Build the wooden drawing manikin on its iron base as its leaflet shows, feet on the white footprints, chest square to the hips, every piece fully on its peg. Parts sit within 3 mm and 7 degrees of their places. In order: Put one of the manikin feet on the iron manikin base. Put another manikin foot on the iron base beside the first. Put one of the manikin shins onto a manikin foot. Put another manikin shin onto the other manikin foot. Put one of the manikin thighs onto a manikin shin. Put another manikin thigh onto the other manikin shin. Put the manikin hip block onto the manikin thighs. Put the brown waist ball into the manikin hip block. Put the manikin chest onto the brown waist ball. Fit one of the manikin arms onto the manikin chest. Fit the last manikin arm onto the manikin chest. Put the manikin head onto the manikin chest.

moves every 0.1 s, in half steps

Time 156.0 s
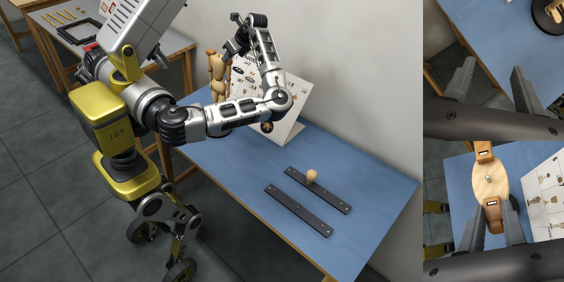C546 R513651505459581542571500570021e546637417 L445692560558582496493500400045e362682526

hold
hold
R500500500498502499500
R500498500500504500523
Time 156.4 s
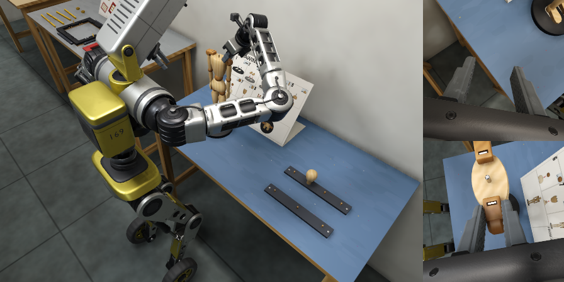C546 R513651505460581542572500570021e546637417 L445692560558582496493500400045e362682526

hold
hold
hold
R501498498
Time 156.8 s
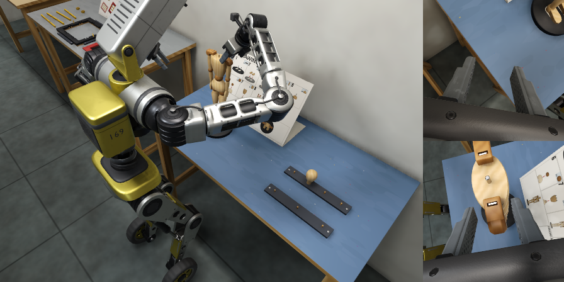C546 R513651505460581542572500569044e546637417 L445692560558582496493500400045e362682526

R509484491
R517468483500502500523
R530460472500508500500
R538466463500516500500
